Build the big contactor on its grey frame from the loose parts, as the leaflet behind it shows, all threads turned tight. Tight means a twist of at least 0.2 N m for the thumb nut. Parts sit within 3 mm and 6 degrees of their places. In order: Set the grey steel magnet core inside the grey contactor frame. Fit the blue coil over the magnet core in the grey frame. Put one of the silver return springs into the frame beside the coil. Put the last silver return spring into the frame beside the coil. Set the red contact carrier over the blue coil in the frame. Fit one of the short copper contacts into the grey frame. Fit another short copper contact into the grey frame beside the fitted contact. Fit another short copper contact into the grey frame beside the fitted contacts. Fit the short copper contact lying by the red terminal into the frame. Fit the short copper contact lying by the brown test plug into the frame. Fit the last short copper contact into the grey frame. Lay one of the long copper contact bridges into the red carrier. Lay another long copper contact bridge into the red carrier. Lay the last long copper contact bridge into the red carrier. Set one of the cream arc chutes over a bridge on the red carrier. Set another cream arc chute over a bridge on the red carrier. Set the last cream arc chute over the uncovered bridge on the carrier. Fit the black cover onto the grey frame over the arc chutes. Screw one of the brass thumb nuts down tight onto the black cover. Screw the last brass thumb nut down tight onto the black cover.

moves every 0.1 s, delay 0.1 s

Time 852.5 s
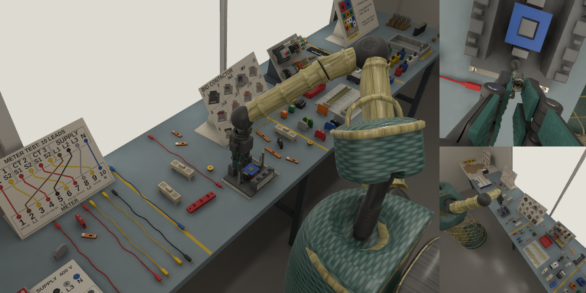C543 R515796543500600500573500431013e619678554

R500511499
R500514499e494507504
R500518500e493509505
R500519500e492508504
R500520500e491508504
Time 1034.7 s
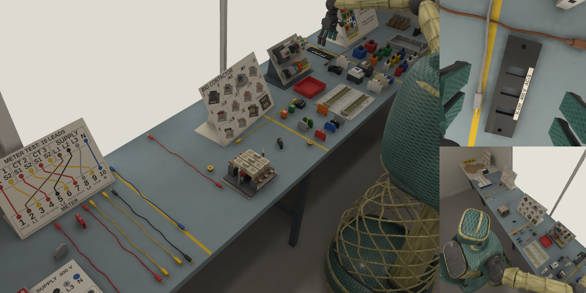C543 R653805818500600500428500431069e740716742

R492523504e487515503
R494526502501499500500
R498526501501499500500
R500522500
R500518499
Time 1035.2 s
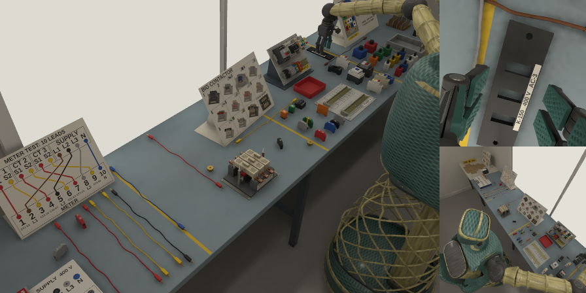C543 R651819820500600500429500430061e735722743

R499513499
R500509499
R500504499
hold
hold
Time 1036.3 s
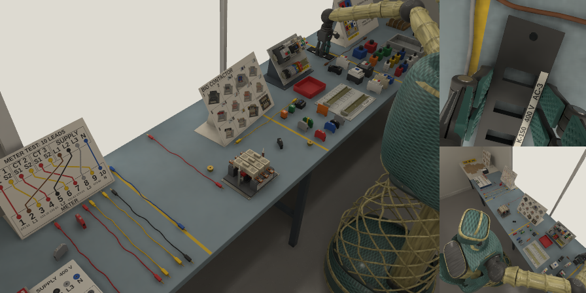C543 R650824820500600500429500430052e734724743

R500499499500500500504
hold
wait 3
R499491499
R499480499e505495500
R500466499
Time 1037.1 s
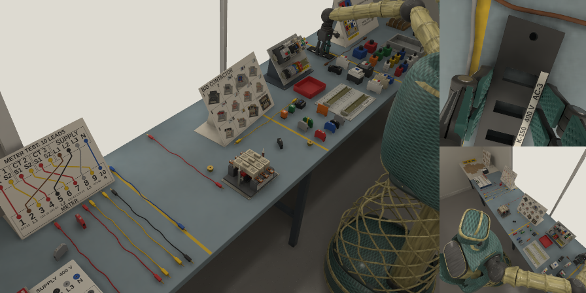C543 R650821820500600500429500430052e735723743

R500455499
R500444499
R499439497e508475495
R499442489e512476495
R499450478e517476494
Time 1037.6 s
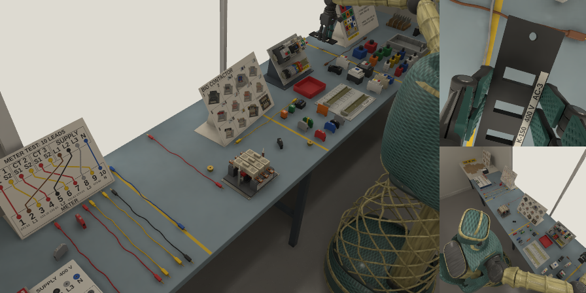C543 R650792818500600500429500430052e740710740

R498461462e525477493
R497472448e531481492
R497483438499498500500e533486492
R498492434499496500500e530490493
R498498433499495500500e526494494
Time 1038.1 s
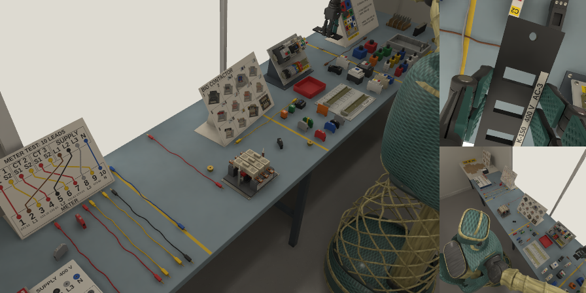C543 R650779791500600501431501428052e757701736

R497500432498493500500e522495494
R495500432498491500500e517496495
R493499433499489500500e512496496
R489500433499486500500e503496498
R486500434499484500500e496494499
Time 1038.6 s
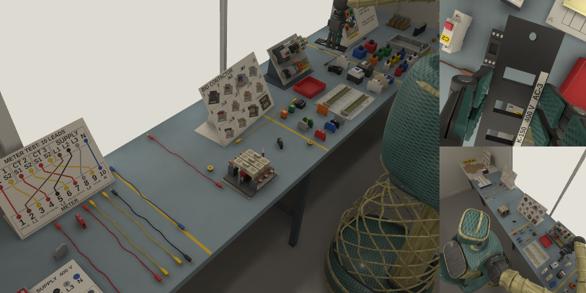C543 R648779755500600501445501416052e765698734

R481500435499483500500e487492500
R478500436499482500500e479490500
R474500437499481500500e471487500
R471500439499481500500e466488501
R468500440499481500500e459487500
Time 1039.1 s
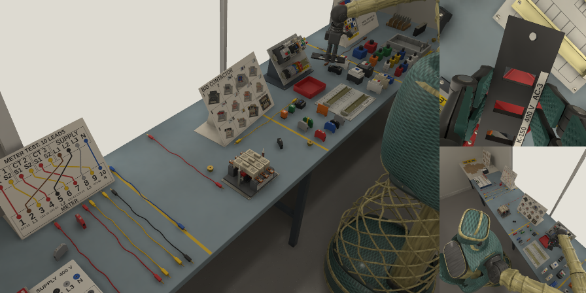C543 R636779721500600501476501403052e753692734

R466500441499481500500e454486498
R465500441499481500500e451487497
R466500440499481500500e449489495
R466500441499482501500e448490493
R466500441499483501500e447491491
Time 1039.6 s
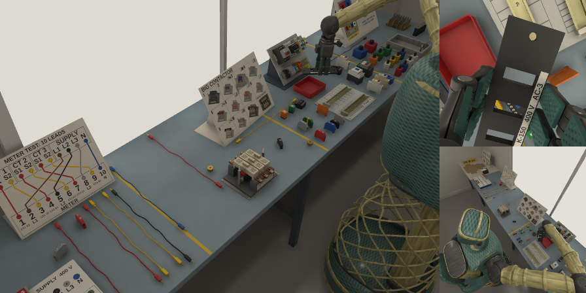C543 R619779690500600501510501401052e726684731

R465500441499484501500e444491487
R466501441499486500500e442493484
R466500441499488500500e443494482
R466500442499490501500e444495479
R468500445499493501500e447496477
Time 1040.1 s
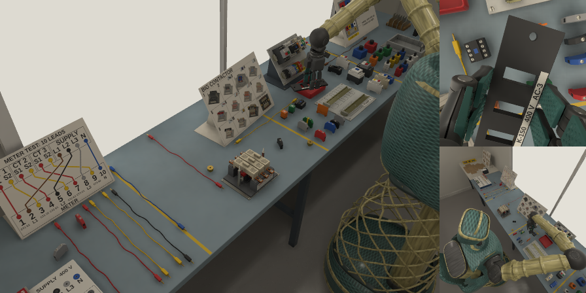C543 R601779658500600501534500406052e696679721

R471500450499495500500e453497477
R476500458499496500500e461498480
R481501467e470499483
R487500477e480500488
R492500485500500501500e488501493
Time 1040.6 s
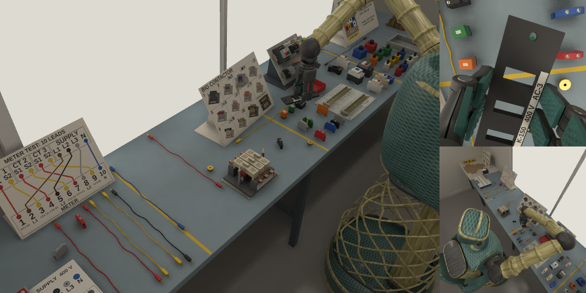C543 R590779638501600500540500408052e676678711

R496500493e494500497
R499500498
hold
hold
hold
hold
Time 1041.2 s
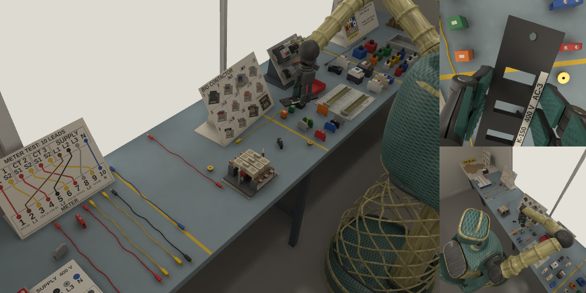C543 R589779636500600500540500408052e675678710

R500500500
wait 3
B500500503
B501500515
R499500500 B501500531
R498501499 B500500546
R498500497 B500500557
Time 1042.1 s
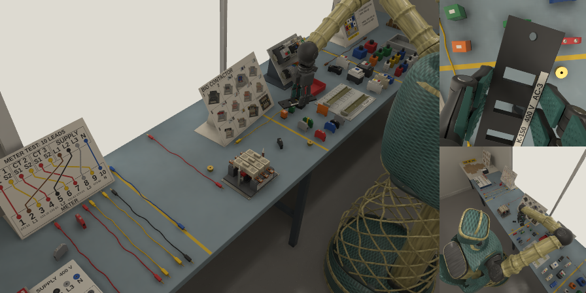C543 R584779629500600500545500411052e662678707

B501500565
B501500569
B501500568
B501500562
B501500552
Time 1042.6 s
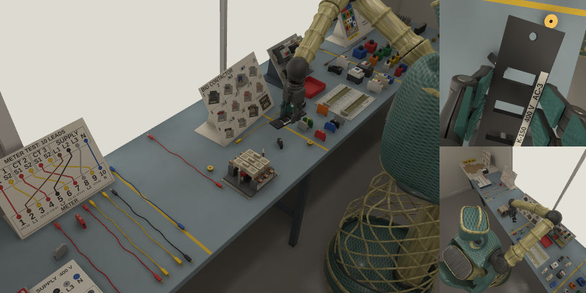C543 R571779595500600500566500425052e627678689

B501500540
B500500525
R501500501
R501499502
hold
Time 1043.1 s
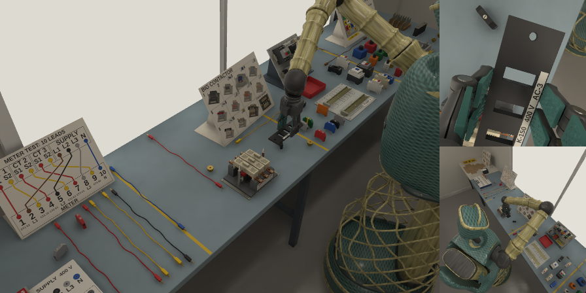C543 R568779580500600500573500432052e617678682

hold
hold
hold
hold
hold
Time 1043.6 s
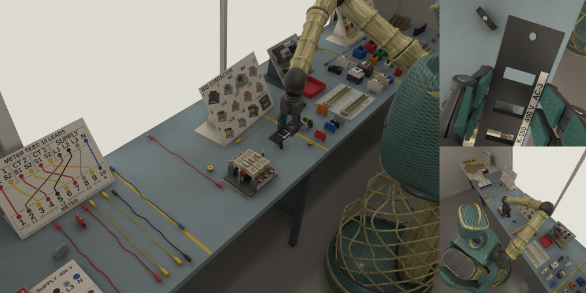C543 R568779581500600500573500432052e617678683

hold
R493500495
R483499490
R471500482e483507480
R461500476e478511473
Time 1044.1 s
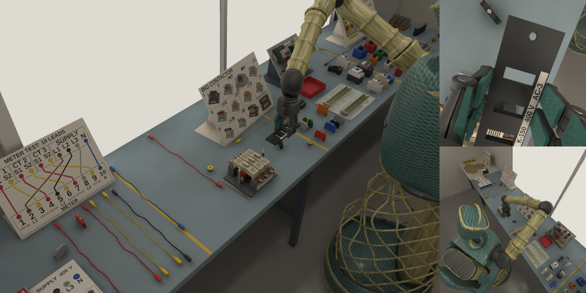C543 R561779577500600500573500432052e613679678

R454500472e475513466
R451500471e475514463
R454501473e477514465
R461504476e480515469
R470509482
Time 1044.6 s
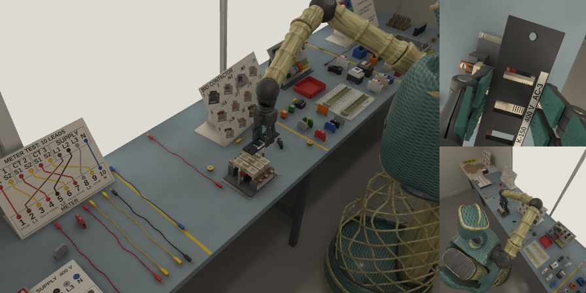C543 R537780562501600500573500432052e600688659

R479514488
R489518494
R496522498
R500519500e496511500
R501512501
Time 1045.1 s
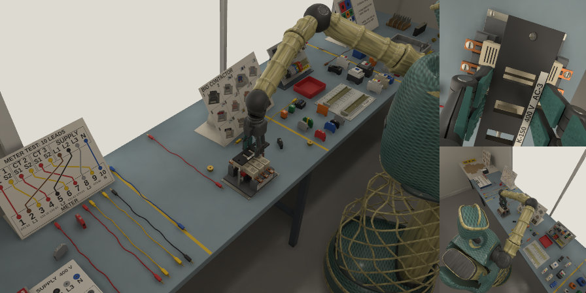C543 R531790558500600500573500432052e596694653

R501506501
hold
hold
hold
R502505499
R504509499
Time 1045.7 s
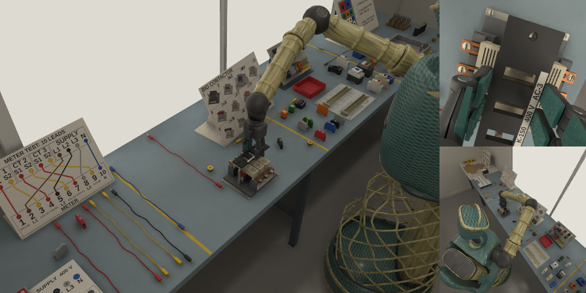C543 R531792558500600500573500432052e595695653

R503510499
R501508500
R500509500
R500511500
R500510500e497508500
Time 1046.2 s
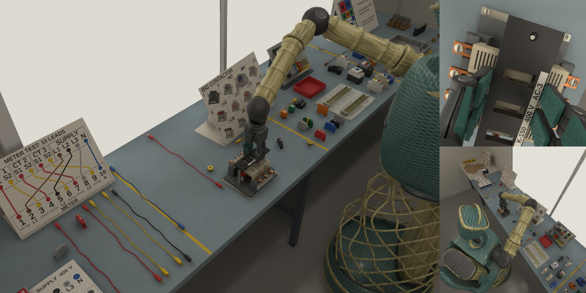C543 R532797558500600500573500432052e594697653

R500508500
R500504500
hold
hold
hold
R500501500500501500510
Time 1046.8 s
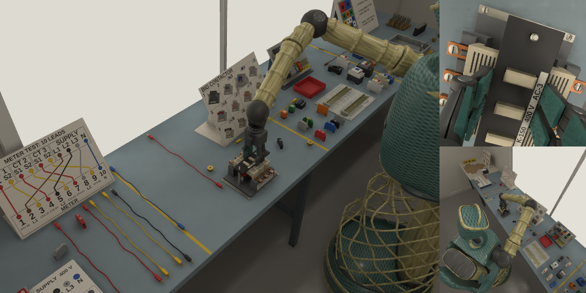C543 R532800558500600500573500432052e594699653

R500501500500501500507
hold
hold
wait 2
R500492500
R500483500
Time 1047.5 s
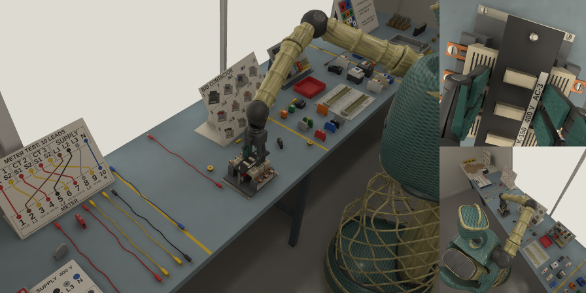C543 R532800558500600500573500431059e594698653

R498476500500499500500
R494474501500498500531e503493502
R483479504500493500500e500500501
R474486507500486500500e496508498
R468491507500478500500e494515497
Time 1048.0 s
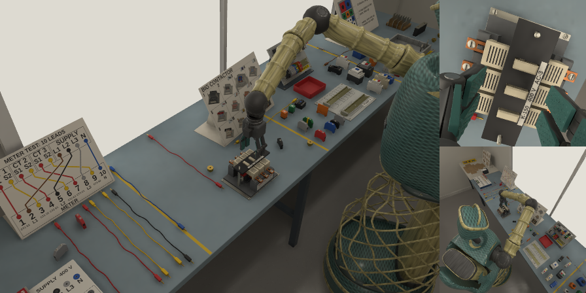C543 R527788559500600500578500437088e595696653

R466495508501472500500e492518494
R466498508501468500500e491521492
R466500507500466500500e492520491
R466502508500465501500e492520490
R466502508500465501500e492520488
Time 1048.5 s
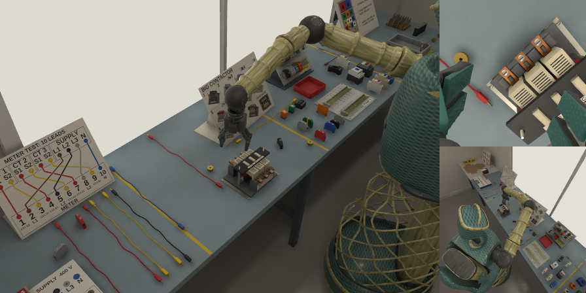C543 R508786563501600500599499489090e590707649

R467505508500465501500e490523485
R467507507501465501500e492522483
R468510508501465501500e492522481
R469514507500466501500e492523479
R472519506500470501500e493523479
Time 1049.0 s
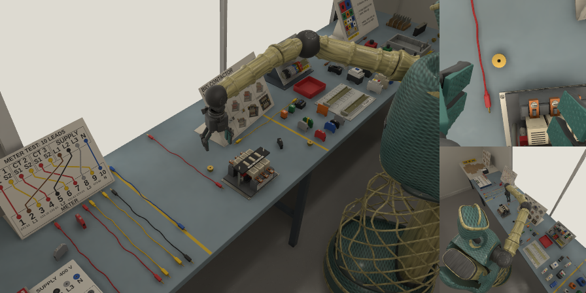C543 R490790568501600500585499553090e586720639

R477524505501475501500e494524480
R485525503501482501500
R491524501500489501500
R496518500
R499512500
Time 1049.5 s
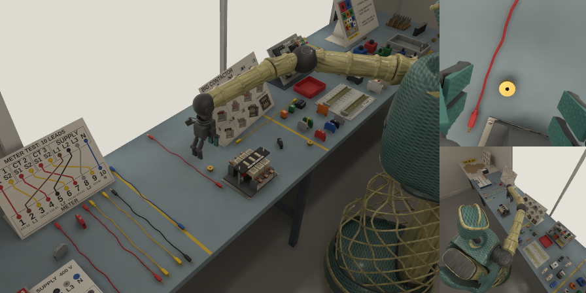C543 R481802570501600500561500579090e583730631

R500506500
hold
hold
hold
hold
R504503497500500500460
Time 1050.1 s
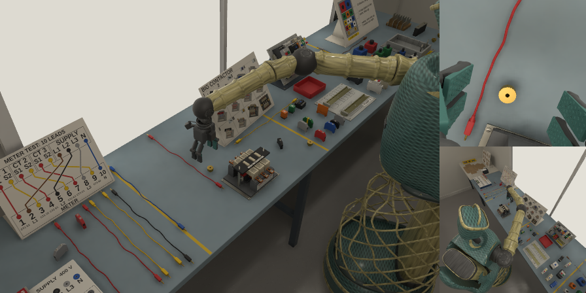C543 R481804570500600500561500579090e583731631

R508508494500500500460
R511514491500500500460
R512518489500500500460
R509522491500500500483e500512503
R505523496
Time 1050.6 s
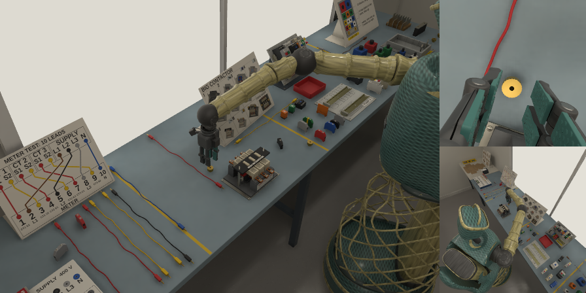C543 R486813565500600500561500579034e583734633

R502522499
R501519500
R500514500
R500510500
hold
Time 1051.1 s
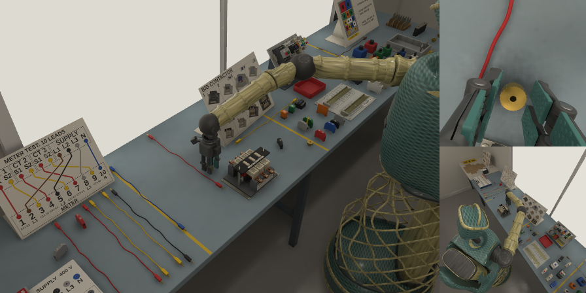C543 R486822565500600500561500579034e583738633

hold
R500499500500500500485
hold
hold
hold
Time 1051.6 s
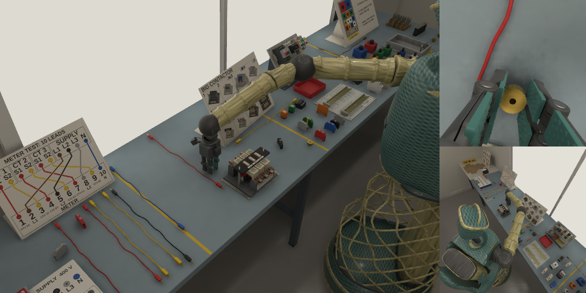C543 R486822565500600500561500579024e583739633

hold
R500500500500500500494
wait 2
R500492500
R500482500
R500470500e501486504
R501464499e501484504
R501464499500499500500e501482503
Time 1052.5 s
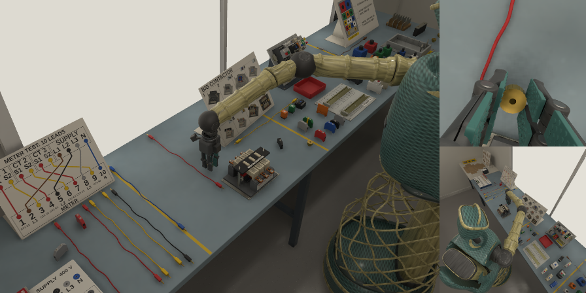C543 R486813565500600500561500579024e584733634

R502468499500498500500
R503471498500493500500
R504473497500486500500
R507475494500478500500
R510477492500472500500e501491505
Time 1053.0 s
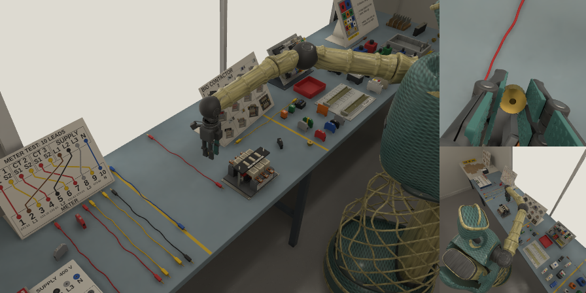C543 R488797564500600500548500588024e585723636

R513479490500467500500e502492507
R516482488500465499500e502491505
R518485486500465499500e502493505
R519488485500465500500e501494505
R519492485500465500500e501496505
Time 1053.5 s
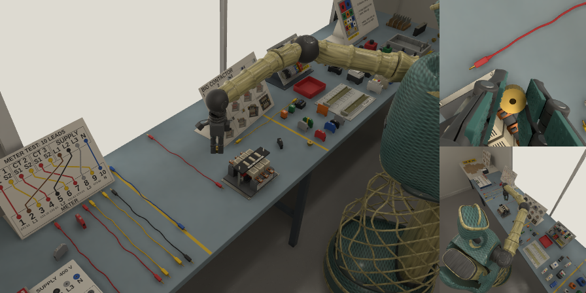C543 R496787558500600500487500599024e586719640

R520494485500467499500e501496503
R521497484500473499500e501498503
R522498483500480500500e501499504
R523501482500489500500e500499501
R523503483500495500500e500498500
